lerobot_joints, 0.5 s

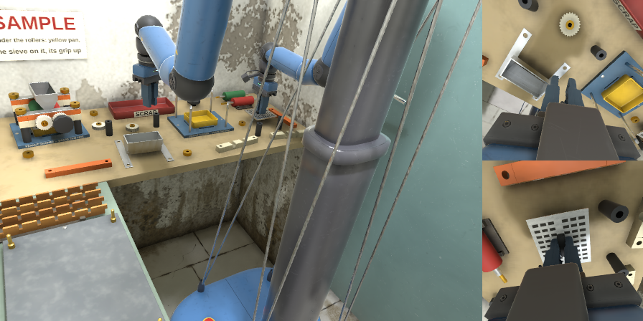R joints 3 9 81 0 -91 85, 491 -237 51, 0 0 -100, -100 -4 0, 11. L joints -1 9 95 0 -104 28, 491 208 128, 0 0 -100, 46 -89 0, 15. Torso joints 797. Base. Camera -526 539 572, 70 -49 -51, -51 -85 12
{"right_j1.pos": 3.0, "right_j2.pos": 9.1, "right_j3.pos": 81.3, "right_j4.pos": 0.0, "right_j5.pos": -90.5, "right_j6.pos": 84.7, "right_grip.pos": 12, "left_j1.pos": -1.0, "left_j2.pos": 9.1, "left_j3.pos": 95.1, "left_j4.pos": 0.0, "left_j5.pos": -104.3, "left_j6.pos": 28.5, "left_grip.pos": 16, "t1.pos": 797.2, "forward.pos": 0.0, "left.pos": 0.0, "turn_left.pos": 0.0}

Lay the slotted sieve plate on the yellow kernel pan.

{"right_j1.pos": -7.5, "right_j2.pos": 13.9, "right_j3.pos": 89.0, "right_j4.pos": 0.0, "right_j5.pos": -102.9, "right_j6.pos": 94.5, "right_grip.pos": 0, "left_j1.pos": -1.0, "left_j2.pos": 9.1, "left_j3.pos": 95.2, "left_j4.pos": 0.0, "left_j5.pos": -104.3, "left_j6.pos": 28.5, "left_grip.pos": 16, "t1.pos": 797.3, "forward.pos": 0.2, "left.pos": -0.1, "turn_left.pos": 0.0}
